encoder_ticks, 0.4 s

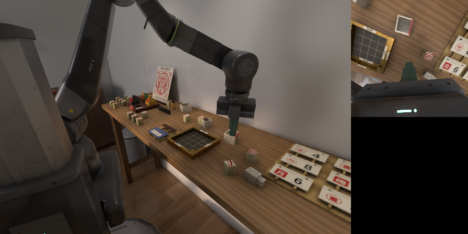R joints 101 40 77 5 60 -59, -88 -526 108, 7 -6 -100, -70 -71 -1, 0. Torso joints 403. Base. Camera -484 -179 396, 86 -31 -41, -36 -93 -6
3194,2503,2926,2107,2736,1380,0,403,0,0,2048

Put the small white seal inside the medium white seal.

3336,2563,2837,2309,2824,892,42,403,0,0,2048
